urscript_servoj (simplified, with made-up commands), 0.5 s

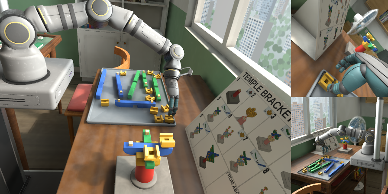R joints -24 71 -32 56 -10 70 111, 584 -45 62, -1 -9 -100, -12 -99 9, 41, tips 13 13 105, 20 66 105, 5 66 106. Torso joints 588. Base. Camera 398 -684 493, 11 85 -51, 99 -7 10
servoj([-0.4243, 1.2458, -0.5645, 0.9771, -0.1804, 1.2135, 1.9371])
rq_move(126)
set_thumb([0.013, 0.013, 0.105])
set_index([0.020, 0.066, 0.105])
set_middle([0.005, 0.066, 0.106])
set_torso([0.588])
set_base([0.000, 0.000, 0.0000])

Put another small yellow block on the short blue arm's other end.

servoj([-0.4127, 1.3300, -0.5523, 0.9420, -0.1742, 1.1692, 1.9667])
rq_move(167)
set_thumb([0.013, 0.020, 0.105])
set_index([0.020, 0.059, 0.105])
set_middle([0.005, 0.059, 0.106])
set_base([0.000, 0.000, 0.0001])
